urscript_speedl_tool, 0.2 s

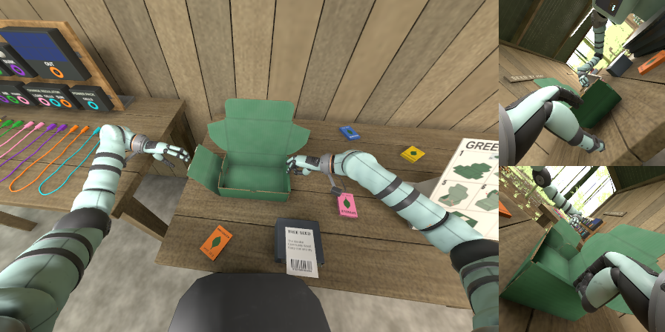R 139 475 339, -40 90 19, -81 -44 38, 0, tips 18 37 68, 14 41 105, 5 36 62. L -252 462 371, 55 83 -5, -83 56 8, 70, tips 13 2 105, 17 -81 106, 3 -80 105. Base. Head 0 44. Camera 558, 0 79 61, 100 0 0

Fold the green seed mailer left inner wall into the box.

speedl(in_tool([0.000, 0.000, 0.000, 0.00, 0.00, 0.00]), a=5) # right
rq_move(255) # right
set_thumb([0.000, 0.000, 0.000]) # right
set_index([0.000, 0.000, 0.000]) # right
set_middle([0.000, 0.000, 0.000]) # right
speedl(in_tool([0.000, -0.130, 0.091, 0.04, 0.01, 0.00]), a=5) # left
rq_move(34) # left
set_thumb([0.000, 0.000, 0.000]) # left
set_index([0.000, 0.000, 0.000]) # left
set_middle([0.000, 0.000, 0.000]) # left
set_base([0.000, 0.000, 0.00])
set_head([0.00, 0.00])
